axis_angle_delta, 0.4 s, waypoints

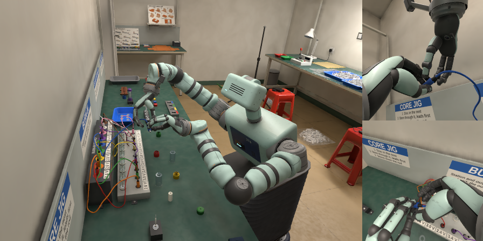R 635 -66 328, -4 65 -76, 93 -25 -26, 30, tips 13 18 105, 20 61 105, 5 61 105. L 631 -49 318, 92 -29 -27, -36 -30 -88, 7, tips 12 -29 104, 19 -48 105, 5 -49 105. Base. Camera 956 679 747, -47 -76 -45, -86 51 5

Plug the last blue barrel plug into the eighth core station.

right position: 0.0 0.4 -0.6; gripper: 3.0; thumb: 0.0 0.0 0.0; index: 0.0 0.0 0.0; middle: 0.0 0.0 0.0
left position: 0.0 0.0 0.0; gripper: 0.0; thumb: 0.2 -1.6 -0.6; index: -0.1 0.9 -0.4; middle: 0.0 0.7 -0.3
